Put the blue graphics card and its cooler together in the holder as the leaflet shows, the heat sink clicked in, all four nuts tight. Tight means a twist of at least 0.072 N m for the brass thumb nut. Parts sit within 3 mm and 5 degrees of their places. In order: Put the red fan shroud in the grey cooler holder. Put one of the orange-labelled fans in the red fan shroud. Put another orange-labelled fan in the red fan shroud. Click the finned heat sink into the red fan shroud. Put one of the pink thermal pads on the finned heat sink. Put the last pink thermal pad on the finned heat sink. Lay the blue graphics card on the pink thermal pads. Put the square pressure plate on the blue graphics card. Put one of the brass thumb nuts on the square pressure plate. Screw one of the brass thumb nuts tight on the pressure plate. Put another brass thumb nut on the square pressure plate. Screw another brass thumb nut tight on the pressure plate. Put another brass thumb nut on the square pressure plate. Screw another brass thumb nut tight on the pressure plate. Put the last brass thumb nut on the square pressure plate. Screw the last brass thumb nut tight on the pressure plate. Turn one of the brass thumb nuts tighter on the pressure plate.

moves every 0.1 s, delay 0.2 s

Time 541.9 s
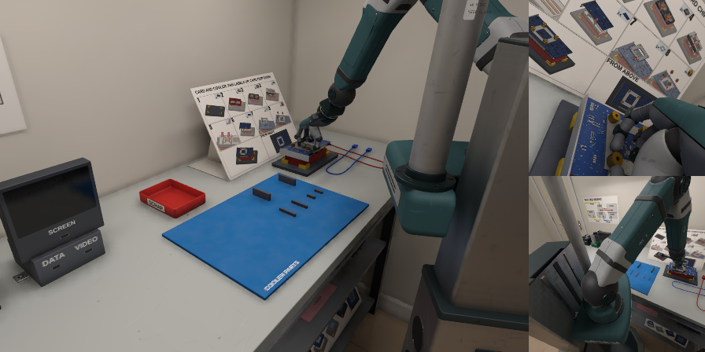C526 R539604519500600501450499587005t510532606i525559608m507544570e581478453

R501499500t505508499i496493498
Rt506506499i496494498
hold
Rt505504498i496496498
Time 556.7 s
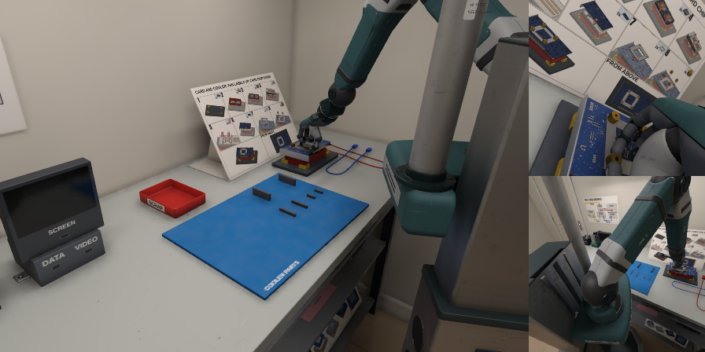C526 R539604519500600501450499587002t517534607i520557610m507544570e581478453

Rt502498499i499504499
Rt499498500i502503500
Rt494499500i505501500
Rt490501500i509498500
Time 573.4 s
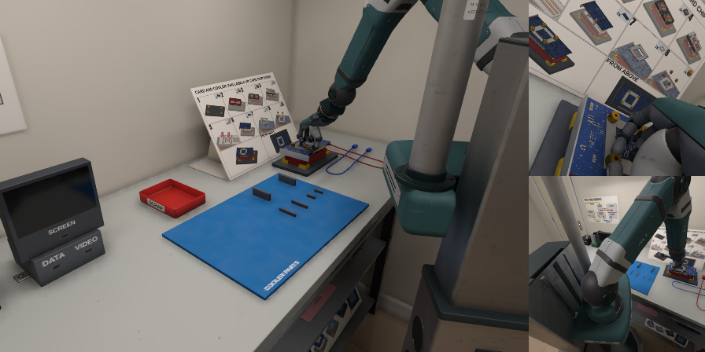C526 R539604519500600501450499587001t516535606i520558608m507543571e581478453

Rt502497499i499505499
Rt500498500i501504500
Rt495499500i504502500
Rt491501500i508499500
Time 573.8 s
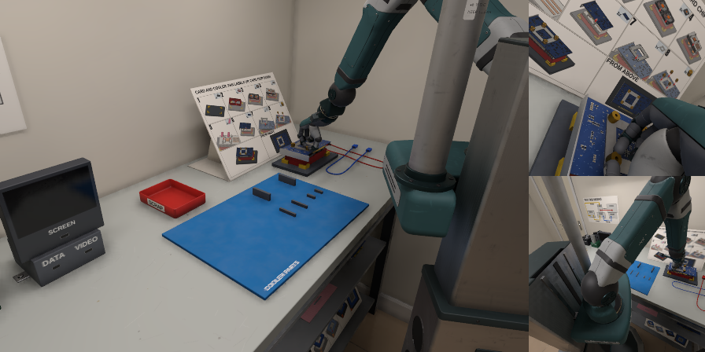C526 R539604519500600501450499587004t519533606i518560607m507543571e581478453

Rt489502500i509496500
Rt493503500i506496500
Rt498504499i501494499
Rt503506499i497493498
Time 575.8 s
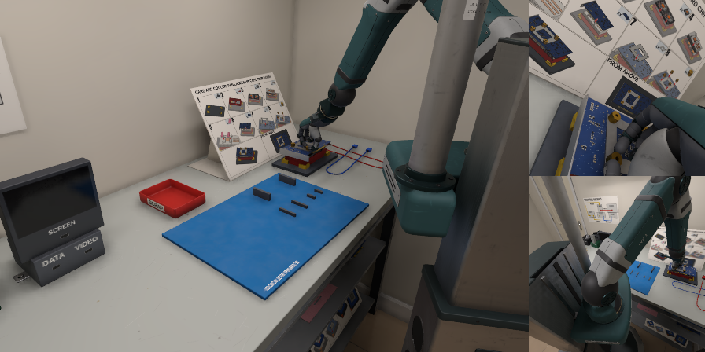C526 R539604519500600501450499587005t519532605i518561607m507543571e581478453

Rt491503500i508497500
Rt496504500i503495500
Rt501506499i498493499
Rt505507499i496492498
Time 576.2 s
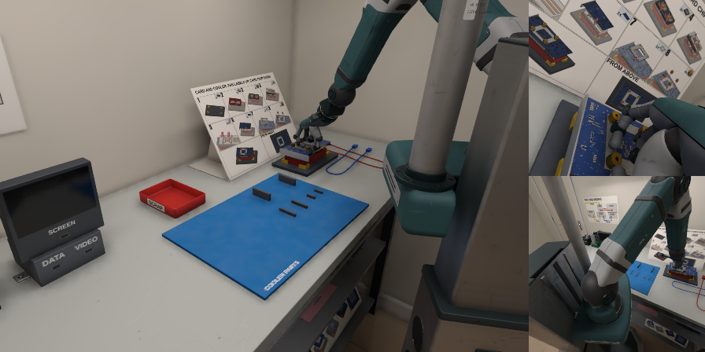C526 R539604519500600501450499587004t509533606i528560607m507543571e581478453

R501500500t506505499i496494498
hold
Ri496497498
Rt505504498
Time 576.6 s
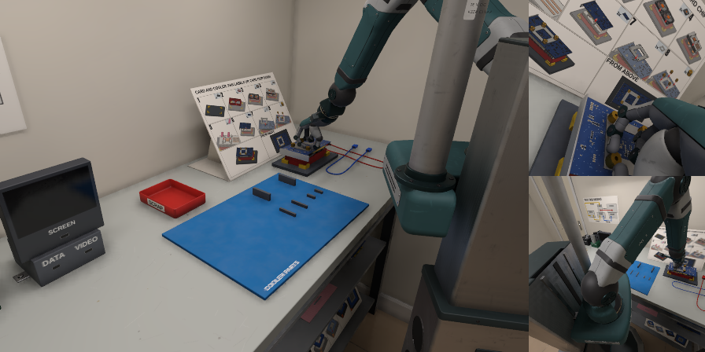C526 R539604519500600501450499587000t509537606i527554607m507543571e581478453

R500501500t506504497i496497497
Rt507504497i496496497
Rt507504497i496496497
R500500500
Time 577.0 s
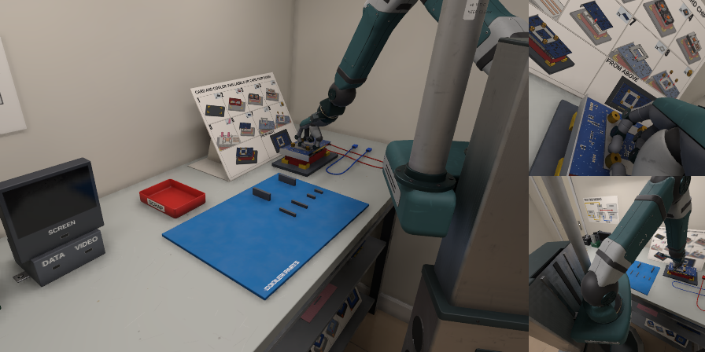C526 R539604519500600501450499587000t512535607i524556608m507543571e581478453

Rt505505498
Rt503499500i499500500
Rt503498500i499503500
Rt502497500i499505500
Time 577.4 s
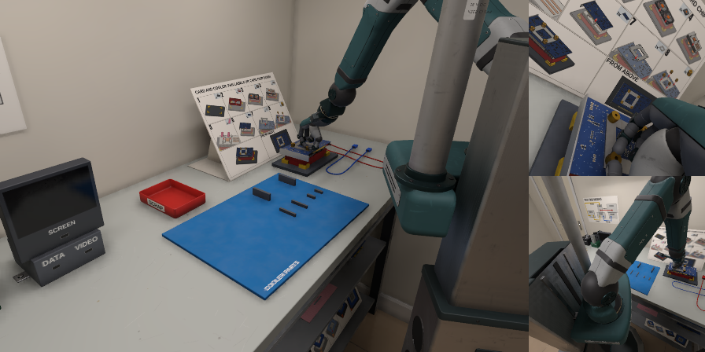C526 R539604519500600501450499587001t517534606i519558608m507543571e581478453

Rt499498499i501504499
Rt494499500i505501500
Rt490501500i509498500
Rt489502500i508496500
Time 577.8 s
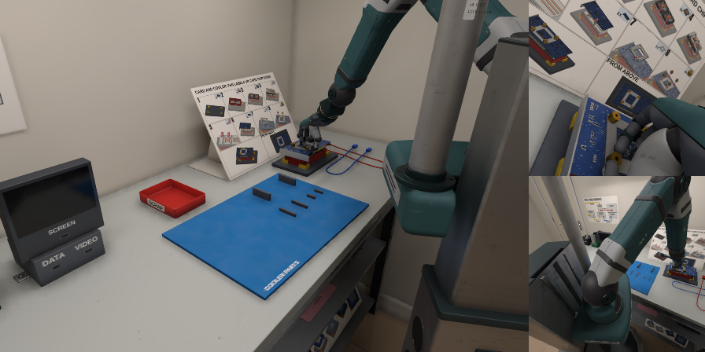C526 R539604519500600501450499587006t519532606i519562608m507543571e581478453

Rt494503500i505496500
Rt499505500i500494499
Rt504507499i497493498
Rt505508498i496493497
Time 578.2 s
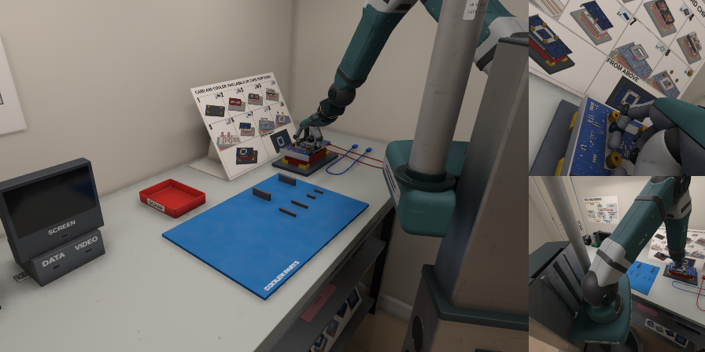C526 R539604519500600501450499587003t508533606i528559608m507543571e581478453

Rt505505499
R500500501t505504498i496496498
Rt506503498
Rt506504498i496497498
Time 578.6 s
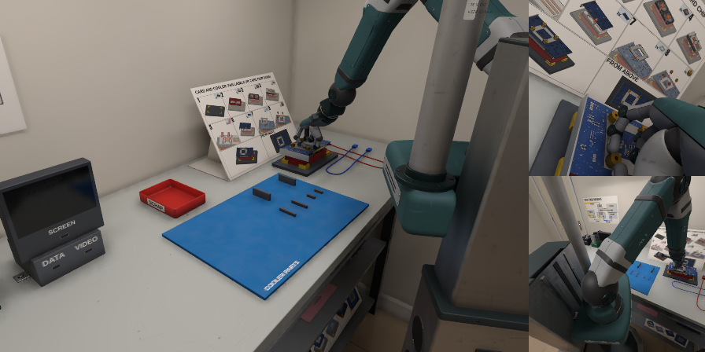C526 R539604519500600501450499587000t510537606i527555607m507543571e581478453

Rt506504497i496496497
Rt506505497i496496497
Rt506505497
Rt505505497i498495497
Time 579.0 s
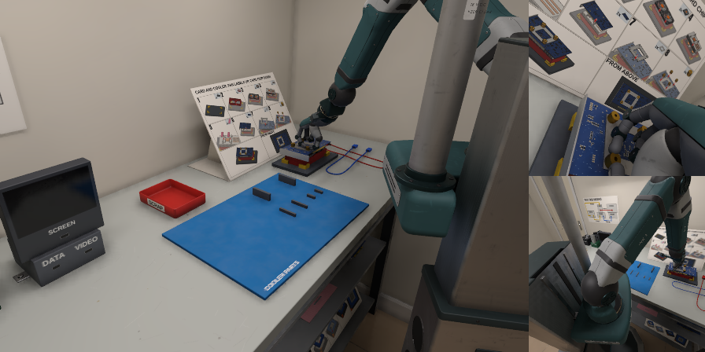C526 R539604519500600501450499587000t513535607i523556608m507543571e581478453

hold
Rt503499499i499502499
Rt502498499i499505499
Ri500505500
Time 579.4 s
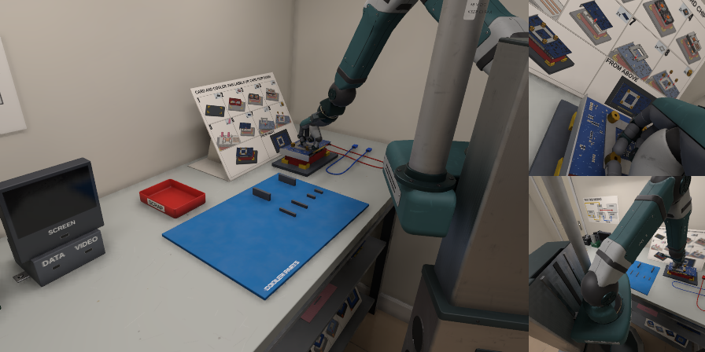C526 R539604519500600501450499587002t517534606i519557608m507543571e581478453

R500500500t496499500i503503500
Rt492500500i508499500
Rt489502500i510497500
Ri507496500
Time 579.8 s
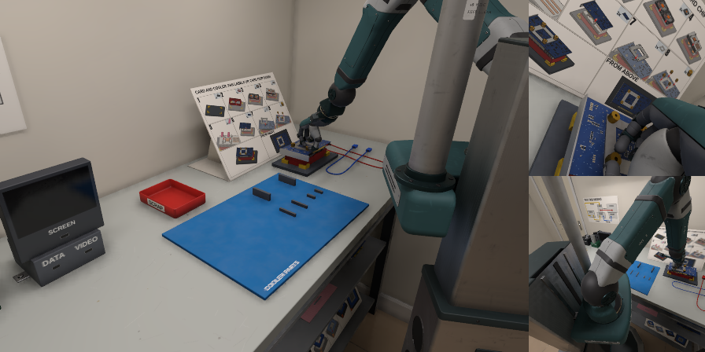C526 R539604519500600501450499587006t518532606i519562607m507543571e581478453

Rt497504500i502495500
Rt502506500i497493499
Rt505508499i496492498
Rt505505499i496494498
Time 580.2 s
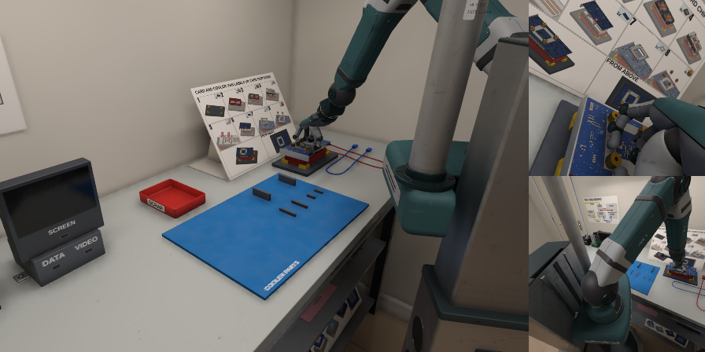C526 R539604519500600501450499587002t508534606i528558607m507543571e581478453

Ri497496498
Rt505504498i496497498
Rt506504497
Rt507504497i496497497
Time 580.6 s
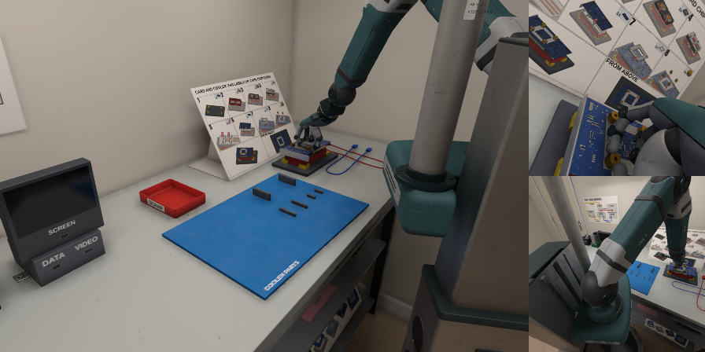C526 R539603519500600501450499587000t510536607i526555608m507543571e581478453

Rt507504497i496496497
Rt507505497i496496497
hold
Rt505505497
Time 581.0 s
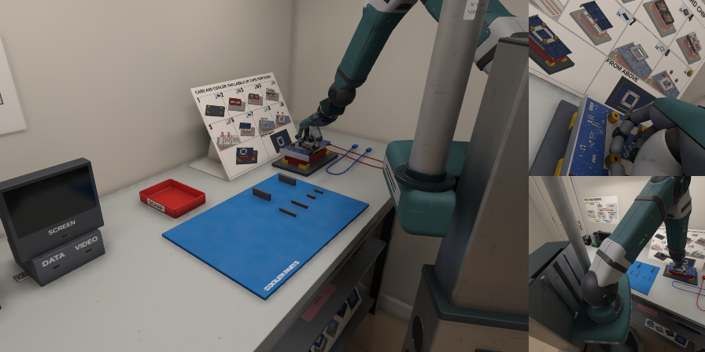C526 R539604519500600501450499587000t514535606i522557608m507543571e581478453

Rt503499500i499501500
Rt503498499i499504499
Rt502497500i499505500
Rt498498500i502503500
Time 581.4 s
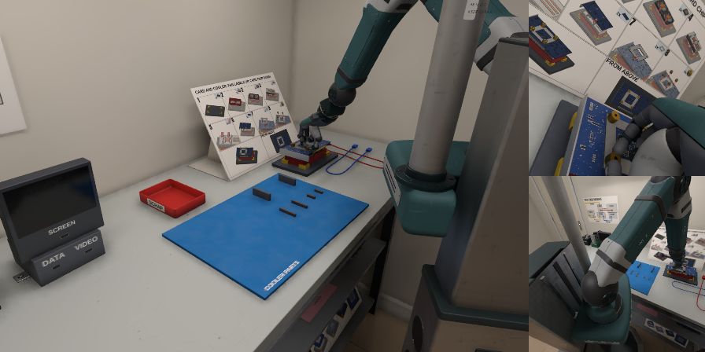C526 R539604519500600501450499587002t518534606i519558608m507543571e581478453

Rt493500500i506500500
Rt490502500i510497500
Rt490502500i508496500
Rt495503500i504496500
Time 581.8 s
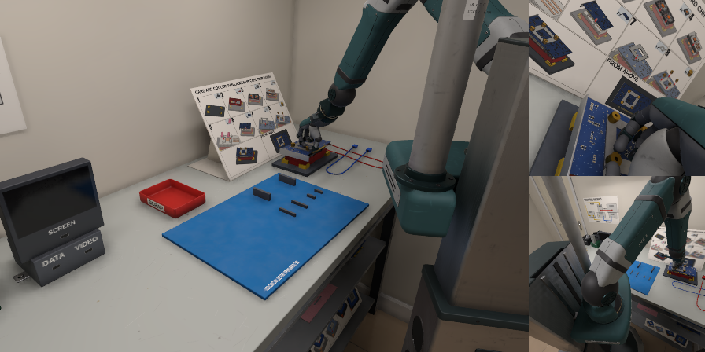C526 R539604519500600501450499587006t517532606i521562608m507543571e581478453

Rt500505499i499494498
Rt504507499i496493498
Rt506506499i496494498
hold
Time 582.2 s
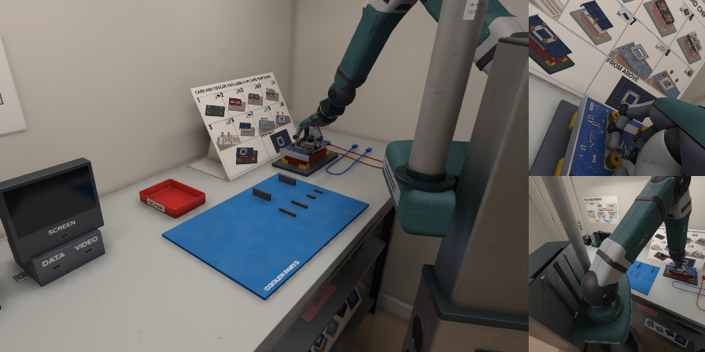C526 R539604519500600501450499587000t508535606i528557608m507543571e581478453

Ri497496498
Rt505504498
Rt506504497i496497497
Rt507504497i496497497
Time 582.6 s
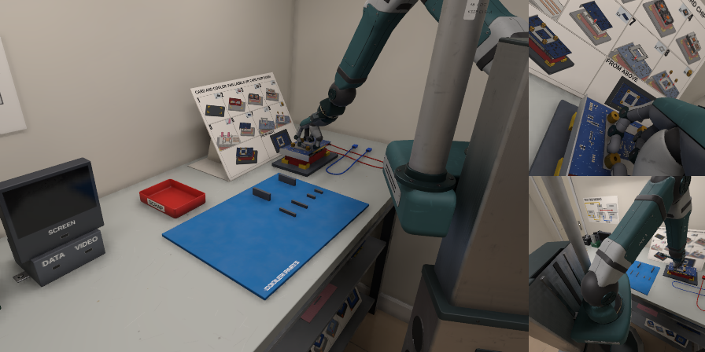C526 R539603519500600501450499587000t510536607i526555608m507543571e581478453

Rt507504497i495496497
Rt506505497i496496497
Rt506505497
Rt503499500i499500500
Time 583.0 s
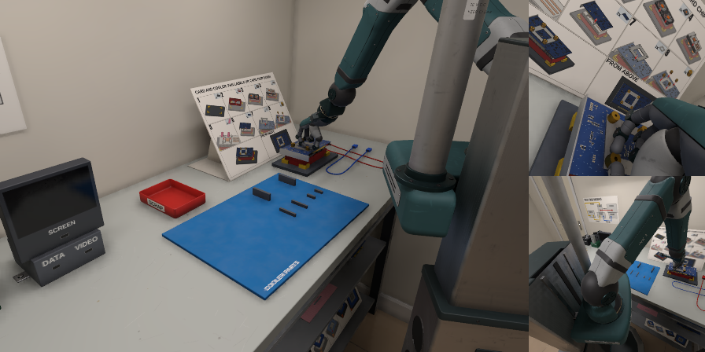C526 R539604519500600501450499587000t514535606i521557608m507543571e581478453

Rt503499500i500502500
Rt502497500i500505500
Rt500498499i501504499
Rt495499500i504502500
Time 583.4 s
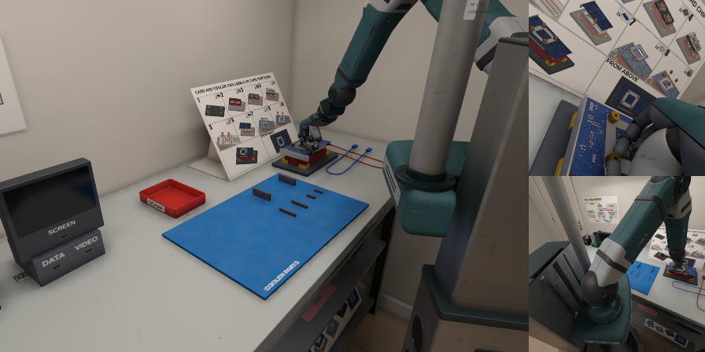C526 R539604519500600501450499587003t518534606i518559608m507543571e581478453

Rt491501500i508498500
Rt489502500i509496500
Rt493503500i506496500
Rt498504499i501495499
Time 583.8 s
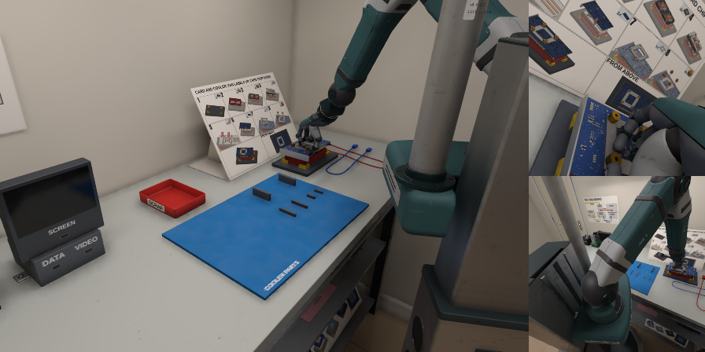C526 R539604519500600501450499587006t515532606i522562608m507543571e581478453

Rt503506499i497493498
Rt505507499i496492498
Rt505505499i496495498
Rt505504499
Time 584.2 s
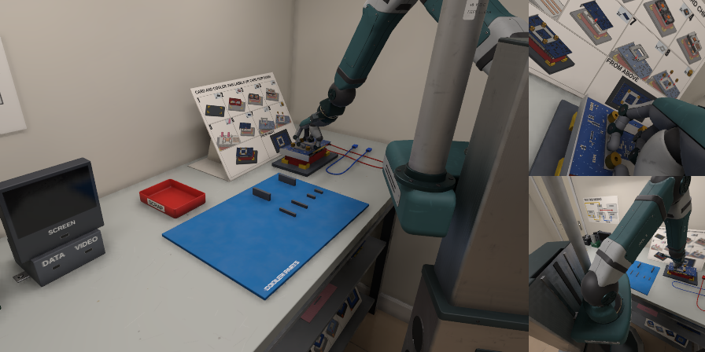C526 R539604519500600501450499587000t509536605i527556607m507543571e581478453

Rt506504498
Rt506504498i496497498
Rt507504497i496497497
Rt507504497i496496497
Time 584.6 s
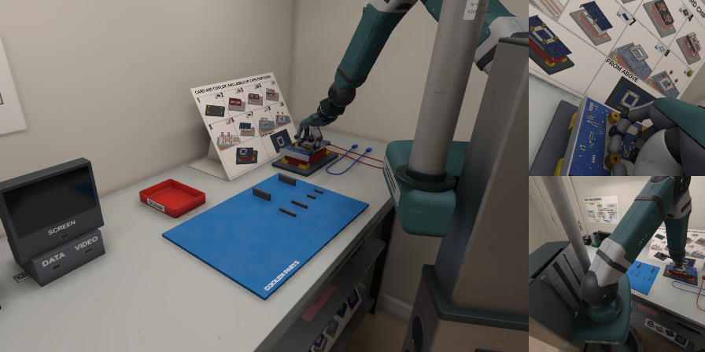C526 R539603519500600501450499587000t510536607i525555608m507543571e581478453

Rt506505497i497496497
Rt506505497
hold
Rt503499500i499501500
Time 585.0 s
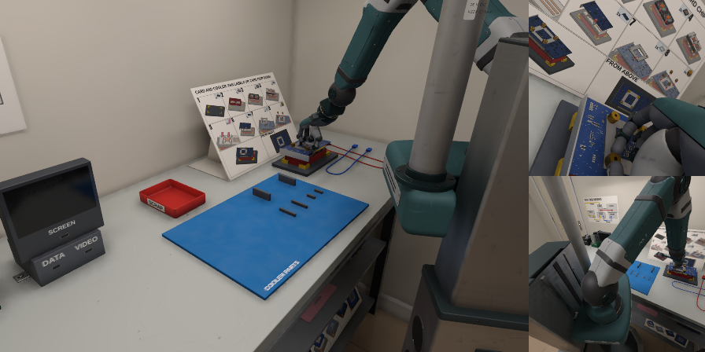C526 R539603519500600501450499587001t515535606i520558608m507543571e581478453

Rt502498500i499504500
Rt501497500
Rt498498500i503503500
Rt493500500i507500500
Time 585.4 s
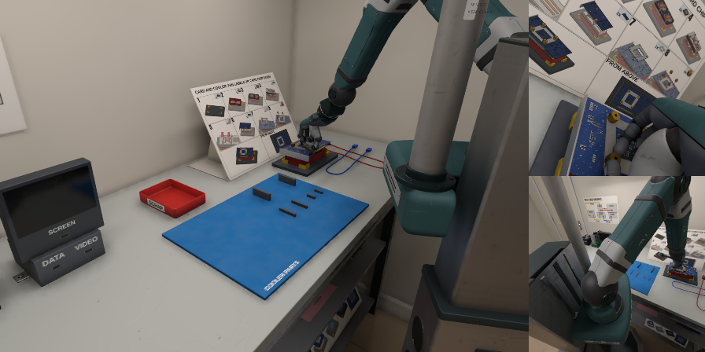C526 R539604519500600501450499587003t519534606i518559608m507543571e581478453

Rt490502500i510497500
Rt490502500
Rt496504500i503495499
Rt501506499i498494498
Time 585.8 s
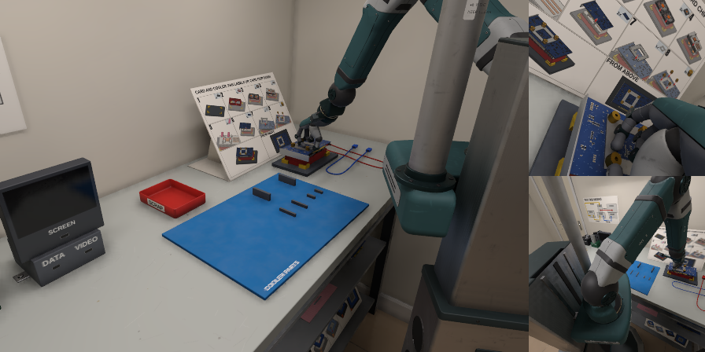C526 R539604519500600501450499587005t513532606i525561608m507543571e581478453

Rt505507499i496492498
Rt505505499i496494498
Rt505504499
Rt505504498i496497498
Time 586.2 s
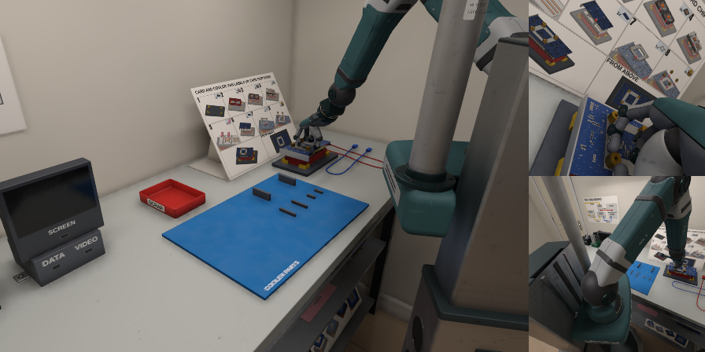C526 R539604519500600501450499587000t509537606i527555607m507543571e581478453

Rt506504498
Rt507504497i496497497
Rt507504497i497496497
Rt506505497i496496497
